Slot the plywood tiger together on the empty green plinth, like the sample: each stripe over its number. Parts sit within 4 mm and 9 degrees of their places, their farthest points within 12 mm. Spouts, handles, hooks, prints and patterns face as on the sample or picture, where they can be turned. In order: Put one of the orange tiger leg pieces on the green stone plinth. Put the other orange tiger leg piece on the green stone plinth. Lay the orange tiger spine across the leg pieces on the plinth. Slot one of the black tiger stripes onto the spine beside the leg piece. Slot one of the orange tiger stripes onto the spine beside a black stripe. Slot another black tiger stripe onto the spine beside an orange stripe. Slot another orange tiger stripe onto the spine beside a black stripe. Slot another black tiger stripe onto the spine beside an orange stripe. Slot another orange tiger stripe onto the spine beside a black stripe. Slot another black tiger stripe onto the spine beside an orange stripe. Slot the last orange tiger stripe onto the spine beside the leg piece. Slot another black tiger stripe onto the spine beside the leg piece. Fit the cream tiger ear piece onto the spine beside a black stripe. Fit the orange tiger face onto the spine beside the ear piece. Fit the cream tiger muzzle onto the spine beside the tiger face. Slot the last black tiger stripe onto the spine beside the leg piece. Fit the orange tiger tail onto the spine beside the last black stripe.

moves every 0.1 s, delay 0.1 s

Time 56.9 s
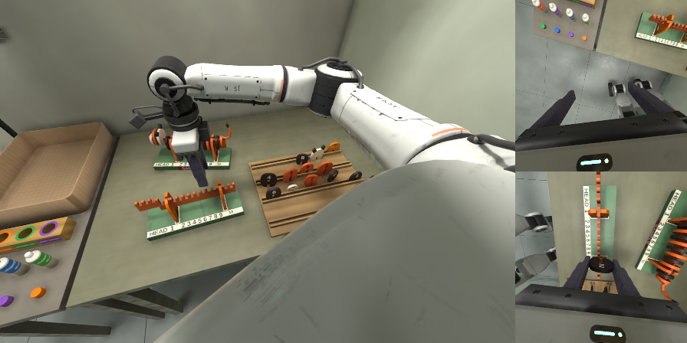C549 R457605334502600499479502598053e528545336 L400564245500600500579500561128e381519175 E462549

R460503484500495501500
R470508488500497501500
R483512493
R493511497
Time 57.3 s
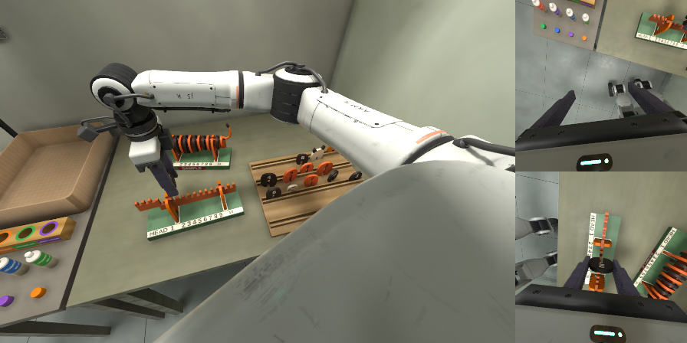C549 R441607327501600498471502596053e515545331 L400564245500600500579500561128e381519175 E462549

R498507500
hold
hold
hold
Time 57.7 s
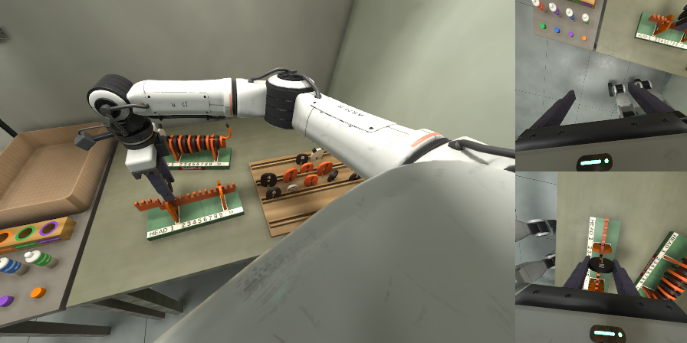C549 R440610327501600499471501596053e514546331 L400564245500600500579500561128e381519175 E462549

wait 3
R499506499501499500500
R499512499502499501500
R499517499
R499520500
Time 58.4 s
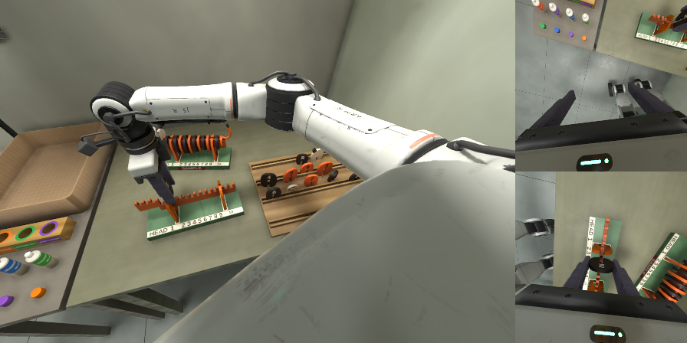C549 R440615327500600500470500596053e515548330 L400564245500600500579500561128e381519175 E462549

R500522500
R500523500
R500524500
R500523500
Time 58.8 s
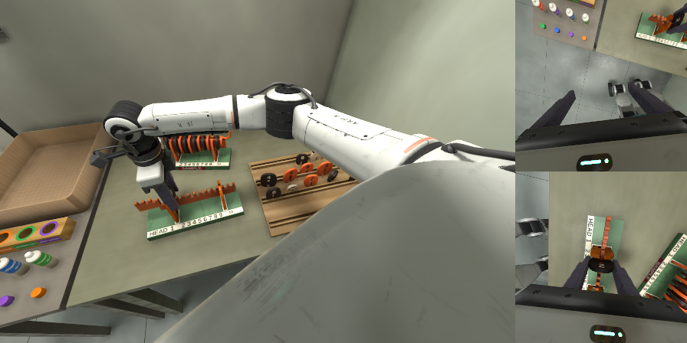C549 R439622327500600500470499596053e514551330 L400564245500600500579500561128e381519176 E462549

R500520500
R500515500
R500509500
hold
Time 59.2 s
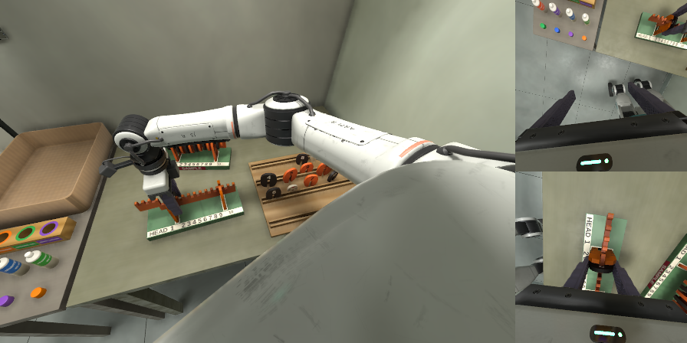C549 R439629327500600501470499596053e514555329 L400564245500600500579500561128e381519176 E462549

hold
R500502500500500500510
R501500500
hold
R500500500
hold
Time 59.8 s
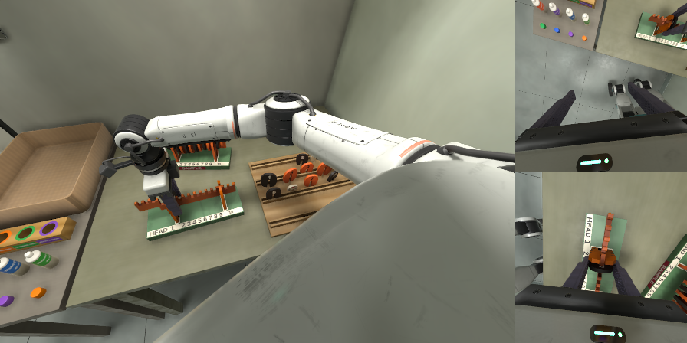C549 R440629327500600501470499596063e515555329 L400564245500600500579500561128e381519175 E462549

hold
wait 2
R500493500
R500484500
R500473500
